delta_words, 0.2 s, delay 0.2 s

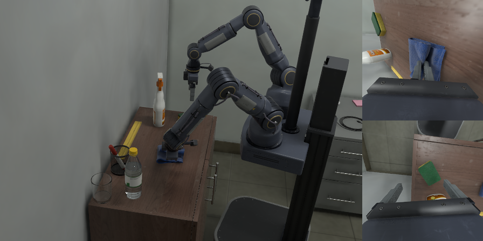R 101 982 1934, 0 100 0, 3 0 -100, 110. L 10 1088 1561, -4 75 66, 0 66 -75, 7. Camera 1124, 3 51 86, 100 -5 0

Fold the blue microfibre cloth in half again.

R right 0 L right 1 down 4 near 2 tipaway 0 open 18
